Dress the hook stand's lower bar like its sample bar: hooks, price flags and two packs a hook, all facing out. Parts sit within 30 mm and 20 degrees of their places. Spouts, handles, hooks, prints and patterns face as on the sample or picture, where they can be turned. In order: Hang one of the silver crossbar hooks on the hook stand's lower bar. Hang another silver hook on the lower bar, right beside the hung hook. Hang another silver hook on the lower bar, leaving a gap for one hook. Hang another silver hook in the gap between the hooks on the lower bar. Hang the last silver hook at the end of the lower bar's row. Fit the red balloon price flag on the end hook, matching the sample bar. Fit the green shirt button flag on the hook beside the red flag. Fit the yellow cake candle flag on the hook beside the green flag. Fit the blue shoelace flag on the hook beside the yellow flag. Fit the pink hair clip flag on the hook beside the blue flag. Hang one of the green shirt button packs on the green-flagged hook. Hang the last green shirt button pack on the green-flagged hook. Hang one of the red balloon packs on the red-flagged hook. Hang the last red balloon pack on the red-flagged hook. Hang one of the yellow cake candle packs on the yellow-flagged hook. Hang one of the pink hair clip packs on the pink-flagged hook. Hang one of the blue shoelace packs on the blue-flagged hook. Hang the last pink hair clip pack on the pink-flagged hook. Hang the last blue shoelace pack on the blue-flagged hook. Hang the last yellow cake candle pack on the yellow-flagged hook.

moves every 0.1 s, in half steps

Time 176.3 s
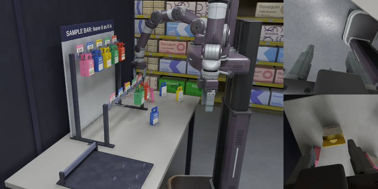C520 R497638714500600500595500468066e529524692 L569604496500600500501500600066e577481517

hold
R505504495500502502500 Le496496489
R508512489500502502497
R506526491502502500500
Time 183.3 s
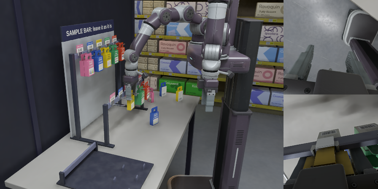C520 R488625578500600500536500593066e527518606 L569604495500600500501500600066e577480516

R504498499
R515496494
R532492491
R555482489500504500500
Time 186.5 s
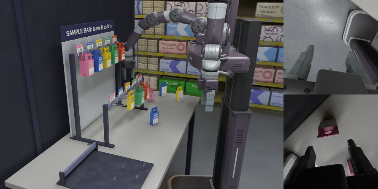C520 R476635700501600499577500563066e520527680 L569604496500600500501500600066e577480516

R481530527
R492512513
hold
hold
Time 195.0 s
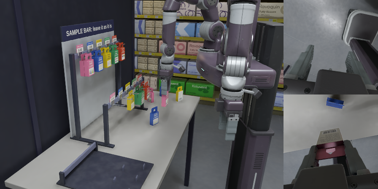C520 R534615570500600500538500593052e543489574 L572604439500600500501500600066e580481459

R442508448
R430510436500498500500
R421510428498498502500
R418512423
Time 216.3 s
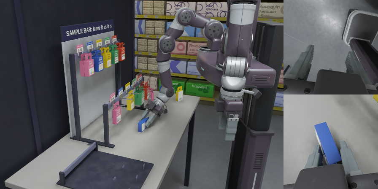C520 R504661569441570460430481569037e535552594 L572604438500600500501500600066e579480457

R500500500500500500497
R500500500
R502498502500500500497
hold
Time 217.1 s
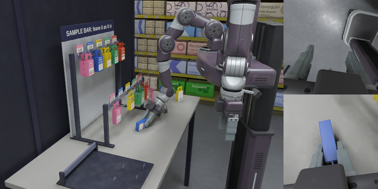C520 R504661569441570460430481569026e535552594 L572604438500600500501500600066e579480457

R502500502500500500497
hold
hold
hold
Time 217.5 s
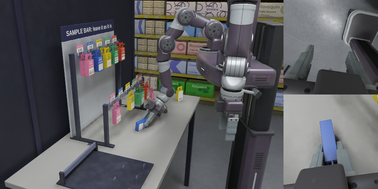C520 R504661569441570460430481569025e535552594 L572604438500600500501500600066e579480457

hold
R500492500
R500482500
R502472502
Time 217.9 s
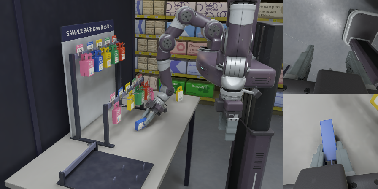C520 R504659569441570460430481569023e535551594 L572604438500600500501500600066e579480457

R502466502502500500497
R502472502509498497500
R502484502517494497500
R504490501525488494496
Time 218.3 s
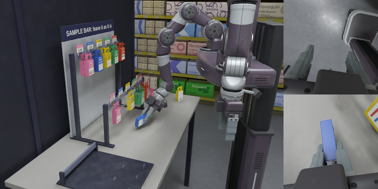C520 R504654570444575464427476564023e534543592 L572604438500600500501500600066e579480457

R506492501530486493508
R506494501534484491500
R508494499536482490500
R511494498535480488500
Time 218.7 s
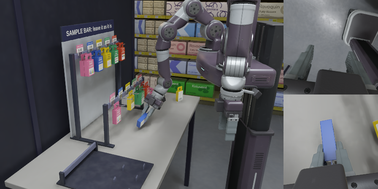C520 R505653570453585478418467547023e534536584 L572604438500600500501500600066e579480457

R513496496531480485500
R513496494527482484500
R515496492523486482500
R516496490516488478500
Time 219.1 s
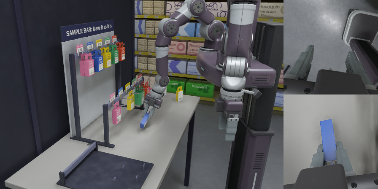C520 R508652568466594490409471530023e534530577 L572604438500600500501500600066e579480457

R518496489510490475500
R518496489508492475500
R518498489508494475500
R518498487508494475500
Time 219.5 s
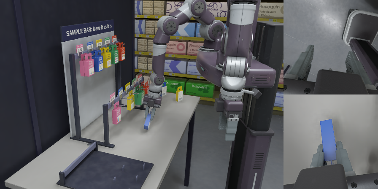C520 R512652565485599496404487523023e533527573 L572604438500600500501500600066e579480457

R519498485506494475500e469494477 Le500500502
R516498488505494481500e452492472 Le499500504
R513500492505494485500
R510498491504496487500
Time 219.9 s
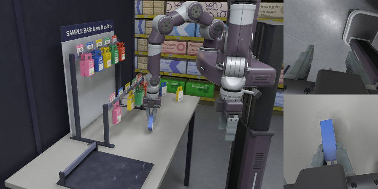C520 R515652562500600500402500518023e526526568 L572604438500600500501500600066e579480458

R511498494504496487500
R517498493507494483500
R520498489508494477500
R520498487510492477500
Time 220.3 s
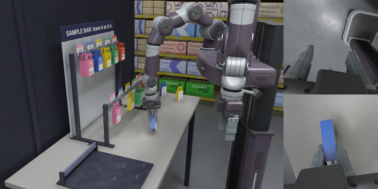C520 R519651560514599506402513514023e526527564 L572604438500600500501500600066e579480458

R518498489512490480500
R518498491517486485500
R515500494522482489500
R511500496527476496500
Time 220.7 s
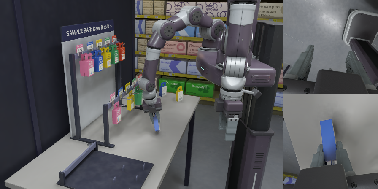C520 R522651558523595523403522505023e527531557 L572604438500600500501500600066e579480458

R509500497532472503500
R506500501535470510500e496508414 Le500500502
R502500502534468516500
R505502505537460520500
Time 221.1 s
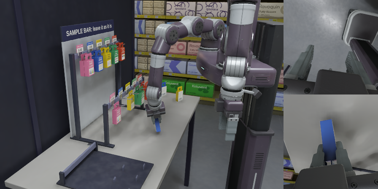C520 R522652558507587549402515487023e530534543 L572604438500600500501500600066e579480458

R500504502533462524500
R496504501527468523500
R496504501523470522500
R496506501517476519500
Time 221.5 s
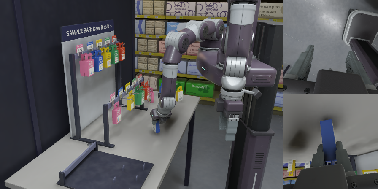C520 R521653557480575563406503466023e540541532 L572604438500600500501500600066e579480458

R496506501512482516500
R498504502505490509500
hold
hold
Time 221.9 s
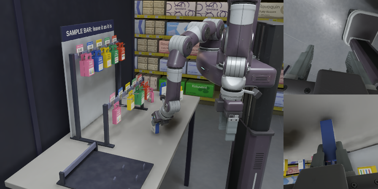C520 R521654557472571565408499460023e544545529 L572604438500600500501500600066e579480458

R502504502502500498500
R504508501
R504512501502498500500
R504510501
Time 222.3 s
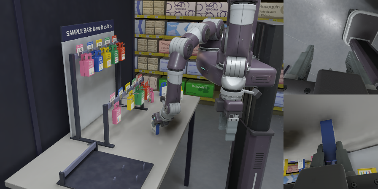C520 R521655557471569566409500460023e544547529 L572604438500600500501500600066e579480458

hold
R502506502498500498516
hold
hold
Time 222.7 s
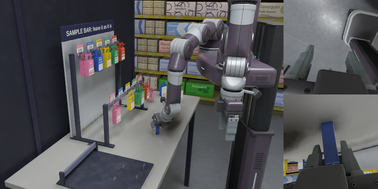C520 R521656557471570566409501459039e545548529 L572604438500600500501500600066e579480458

hold
hold
hold
R505494497
R506488491
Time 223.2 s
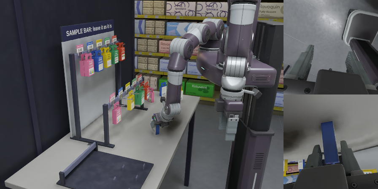C520 R521656557472570565409501460039e545548529 L572604438500600500501500600066e579480458

R509480483
R512474478
R513470474
R512468476500504500527
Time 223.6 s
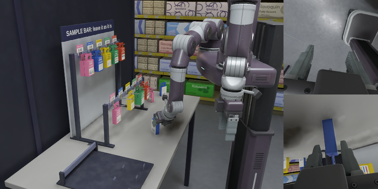C520 R524651552471570565409501459039e548543526 L572604438500600500501500600066e579480458

R511462486492520501500
R509460497482540501500
R508460503475560504500
R507462505471574505500
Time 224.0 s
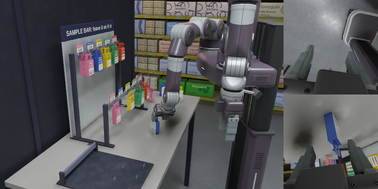C520 R526643550488577562401496486066e543532528 L572604438500600500501500600066e579480458

R507462507466586507500
R505464509466594507500
R502466512468596509500
R498470514472594510500
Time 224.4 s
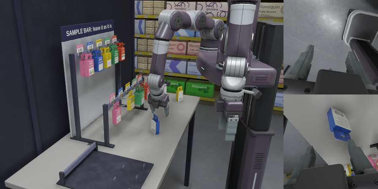C520 R527635551518591539414495551066e532517542 L572604438500600500501500600066e579480458

R495474515476584512500
R493478517479568515500
R491482519483546517500
R489486518487528520500
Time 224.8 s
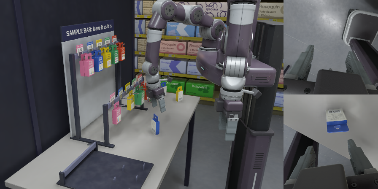C520 R525630554521597512451499587066e526507556 L572604438500600500501500600066e579480458

R491496519488516520500
R491504517491508519500
R494514513491504517500
R494524509493504515500
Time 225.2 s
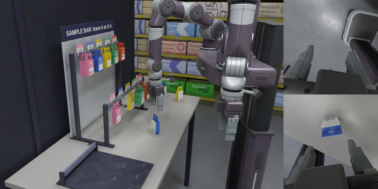C520 R522631558507600503459500591066e525506560 L572604438500600500501500600066e579480458

R497534504494502513500
R500536502496500510500
R502524502
hold
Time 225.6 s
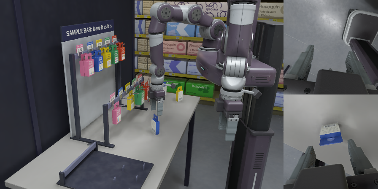C520 R522638558501600501460500592066e524512560 L572604438500600500501500600066e579480458

hold
hold
hold
R502512502498500502497
R502528502498500502496
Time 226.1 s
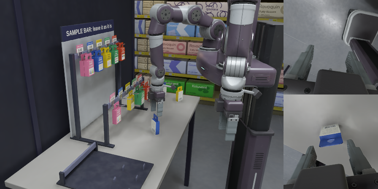C520 R522640558500600500460500592062e523513560 L572604438500600500501500600066e579480458

R503540505498500502497
R502546502
R502542502500500502497
R502534502
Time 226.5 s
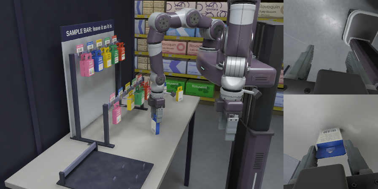C520 R522650558500600500460500592057e522522560 L572604438500600500501500600066e579480458

R502518500500500500497
hold
R502498502500500500497
hold
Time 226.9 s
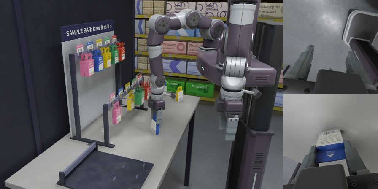C520 R522652558500600500460500592052e522525559 L572604438500600500501500600066e579480458

R502498502500500500497
hold
hold
R502498502500500502496
R502500502500500502508
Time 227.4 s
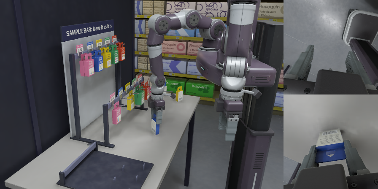C520 R522651558499600500460500592052e522525559 L572604438500600500501500600066e579480458

hold
hold
hold
hold
R502486500
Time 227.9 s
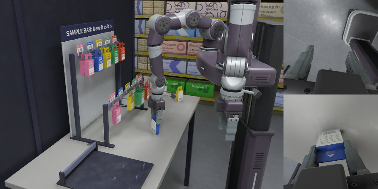C520 R522651558499600500460500592052e522525559 L572604438500600500501500600066e579480458

R500470502
R494458501500506500500
R487452496500514500500
R473436491500528500500
